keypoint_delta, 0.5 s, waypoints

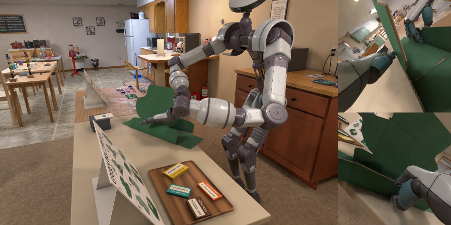R -43 562 1333, -28 93 -23, -73 -36 -58, 0, tips 21 45 151, 34 59 153, 6 65 154. L -72 546 1106, -25 97 -3, 73 17 -67, 35, tips 69 -128 93, 37 -177 120, 7 -190 126. Base. Camera 586, -1 35 94, 100 2 0

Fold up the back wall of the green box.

R467505475550509545549520542t504526491i495486493m501490495 L448532407525504548532502541t502499499i500499500
